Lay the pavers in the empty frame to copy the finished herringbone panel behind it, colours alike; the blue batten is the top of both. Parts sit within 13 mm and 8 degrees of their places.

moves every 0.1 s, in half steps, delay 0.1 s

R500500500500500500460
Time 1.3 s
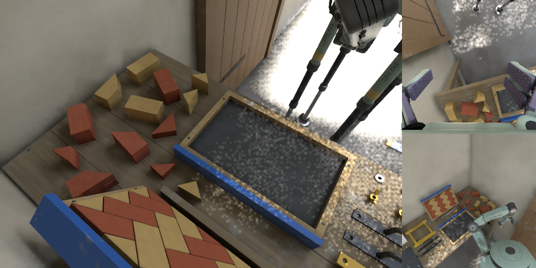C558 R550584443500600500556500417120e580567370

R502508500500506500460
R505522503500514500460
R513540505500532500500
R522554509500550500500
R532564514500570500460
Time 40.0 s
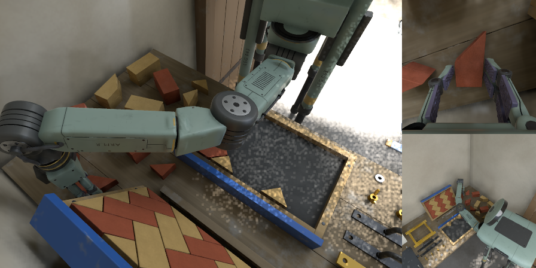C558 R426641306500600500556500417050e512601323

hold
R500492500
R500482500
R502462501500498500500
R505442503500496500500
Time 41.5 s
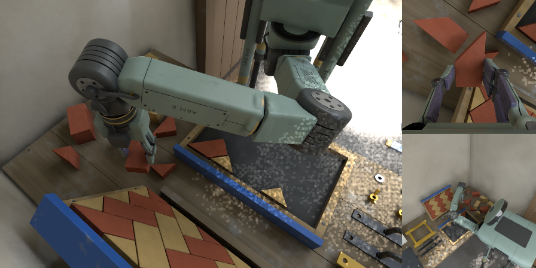C558 R467622319499600499600501505050e557586312

R626500503502414499500
R629500496503414497500
R628498488503412497500
R625498478502412499500
R625500472502412499500
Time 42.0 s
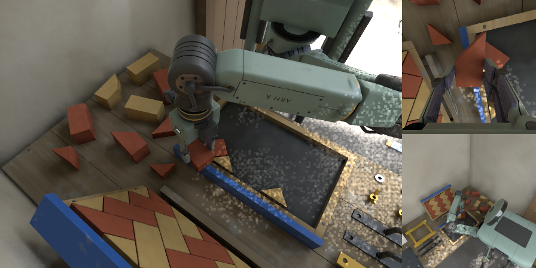C558 R497622319500600500571500570050e586582318

R625504466502412499500
R610510462501420498500e592516547
R595518462501430498500e574526538
R568520471500450500500
R546518480499466498500
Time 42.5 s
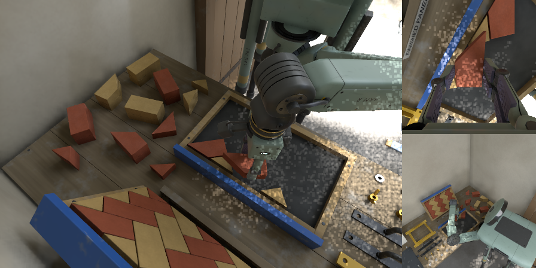C558 R530625309500600501499499600050e616585334

R524510489499480498500
R509504495
hold
hold
hold
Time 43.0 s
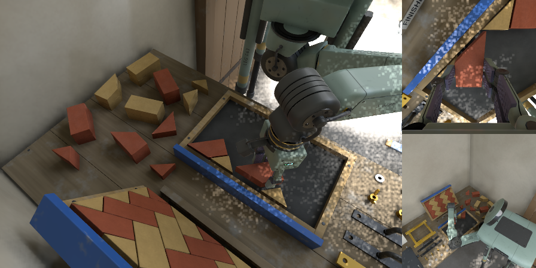C558 R534628307500600500487500599050e618585335

R500506500
R500516500
R500522500
R500522500
R500518500
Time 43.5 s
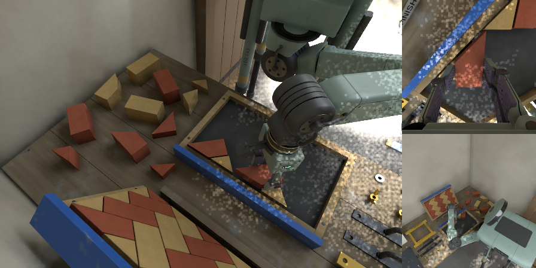C558 R534632307500600500487500599050e619587335

R499514498
R499510496
R497510497
hold
R500502500
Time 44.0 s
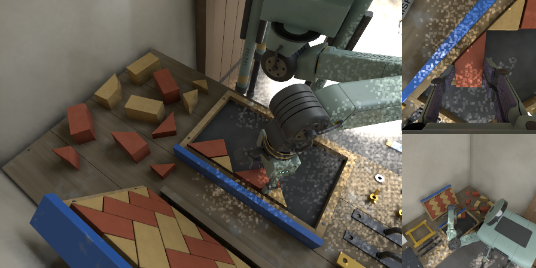C558 R534635306500600500487500599050e619588334

hold
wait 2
R500500500501500502514
hold
R500500500500500500500
hold
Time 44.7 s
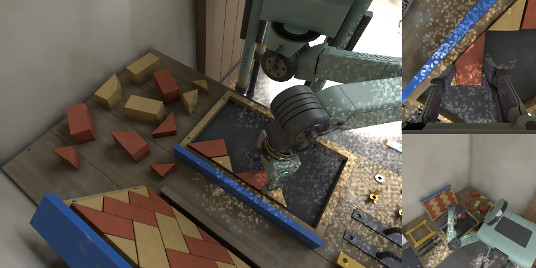C558 R534635306500600500487500599058e619588334

hold
hold
R500494500
R500484500
R499472502
